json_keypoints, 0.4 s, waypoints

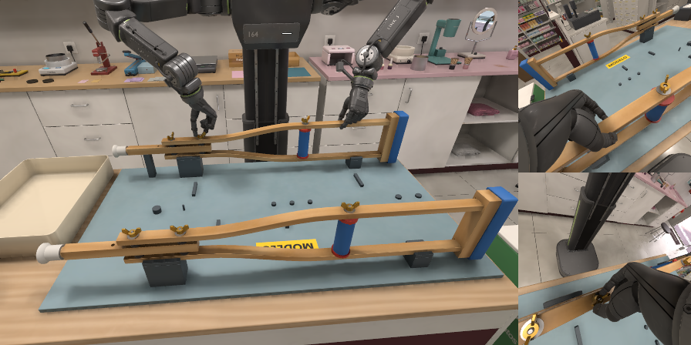R 388 -249 162, 18 -26 -95, -55 77 -32, 7, tips 12 25 105, 13 54 106, 5 37 62, -8 34 56, -18 33 50. L 388 196 174, -21 -34 -92, -98 7 20, 11, tips 13 -23 104, 13 -55 105, 6 -38 53, -8 -36 47, -18 -35 43. Base. Camera 1208 -120 551, -83 5 -55, 7 100 -1
{"right": {"points": [366.0, -217.8, 275.8, 395.3, -259.4, 166.3, 380.2, -238.2, 157.6], "thumb": [11.8, 25.1, 104.8], "index": [13.2, 53.5, 105.7], "middle": [5.5, 36.7, 62.4], "ring": [-8.0, 33.6, 55.7], "little": [-17.9, 33.1, 50.3]}, "left": {"points": [412.6, 236.4, 284.7, 372.3, 197.1, 177.6, 402.8, 195.0, 171.4], "thumb": [12.8, -22.8, 104.3], "index": [13.0, -55.1, 105.1], "middle": [5.9, -37.9, 52.8], "ring": [-8.3, -36.1, 47.4], "little": [-18.4, -35.2, 43.1]}, "base": [0.0, 0.0, 0.000]}

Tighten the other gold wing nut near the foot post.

{"right": {"points": [395.9, -211.4, 275.9, 387.7, -261.0, 166.2, 391.5, -236.7, 158.0], "thumb": [12.7, 26.0, 103.8], "index": [12.2, 52.5, 104.7], "middle": [5.4, 37.2, 62.1], "ring": [-8.0, 33.6, 55.8], "little": [-17.7, 33.2, 50.3]}, "left": {"points": [412.8, 236.5, 284.8, 377.7, 196.8, 176.6, 397.3, 195.5, 172.6], "thumb": [14.7, -47.3, 95.2], "index": [16.5, -31.9, 96.1], "middle": [5.9, -37.9, 52.4], "ring": [-8.4, -36.2, 47.2], "little": [-18.2, -35.5, 43.2]}, "base": [0.1, -0.1, 0.000]}
